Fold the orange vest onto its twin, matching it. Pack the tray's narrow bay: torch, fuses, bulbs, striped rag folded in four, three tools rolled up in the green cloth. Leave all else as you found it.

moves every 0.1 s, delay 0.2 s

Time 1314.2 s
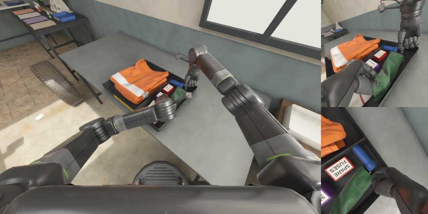C555 R547628375476578442537562569000t533578595i529610621m505540564r490538559l478538555e577578311 L518627341532593519540505408000t516454622i523442626m504448624r487451622l473448610e438608296 E500552

R498498497i500499500
hold
R499499498500500501500i500498501
hold
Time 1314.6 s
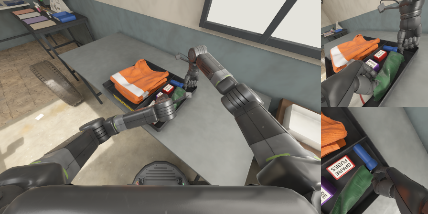C555 R546628374476577440537564567000t533578595i529611621m505540564r490538559l478538555e577578312 L518627341532593519540505408000t516454622i523442626m504448624r487451622l473448610e438608296 E500552

hold
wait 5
Ri500500501
R499498498499500500500
R499498498498500501500
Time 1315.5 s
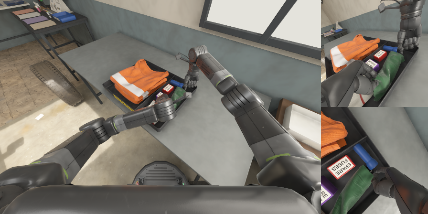C555 R546628374475576440537564567000t533578595i529610621m505540564r490538559l478538555e577578311 L518627341532593519540505408000t516454622i523442626m504448624r487451622l473448610e438608296 E500552

R499498498497500502500i500499500
R499498498497500503500
R499497498497501503500
R499497497496501503500i500501499
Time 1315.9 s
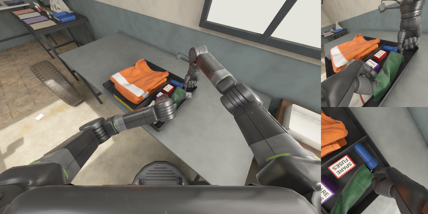C555 R546628373473574438535568565000t533578595i529610622m505540564r490538559l478538555e576577312 L518627341532593519540505408000t516454622i523442626m504448624r487451622l473448610e438608296 E500552

R498498497496501503500i500500499
R498498497496501504500
R498498497496501504500
R499498496495501503500i500498501
